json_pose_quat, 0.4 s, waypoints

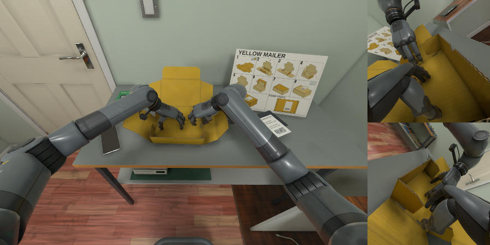R 601 -75 50, 27 1 -96, 3 100 1, 28, tips 17 25 123, 26 69 125, 6 69 124, -13 40 67. L 601 60 19, 1 -1 -100, -13 99 -1, 79, tips 17 1 123, 28 -95 125, 6 -95 125, -17 -95 121. Base. Head 0 47. Camera 127 1 555, 68 0 -73, 0 -100 0
{"right": {"position": [0.601, -0.075, 0.050], "rotation": [0.138, 0.014, 0.990, 0.005], "gripper": 0.028, "thumb": [0.017, 0.025, 0.123], "index": [0.026, 0.069, 0.125], "middle": [0.006, 0.069, 0.124], "ring": [-0.013, 0.040, 0.067]}, "left": {"position": [0.601, 0.060, 0.019], "rotation": [0.005, -0.064, 0.998, -0.004], "gripper": 0.079, "thumb": [0.017, 0.001, 0.123], "index": [0.028, -0.095, 0.125], "middle": [0.006, -0.095, 0.125], "ring": [-0.017, -0.095, 0.121]}, "base": [0.000, 0.000, 0.000], "head": [0.000, 0.820]}

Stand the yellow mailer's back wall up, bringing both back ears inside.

{"right": {"position": [0.621, -0.078, 0.067], "rotation": [0.137, 0.014, 0.990, 0.005], "ring": [-0.013, 0.040, 0.066]}, "left": {"position": [0.600, 0.059, 0.008], "rotation": [-0.003, -0.062, 0.998, 0.009], "gripper": 0.084, "index": [0.028, -0.094, 0.125], "middle": [0.006, -0.104, 0.125]}}
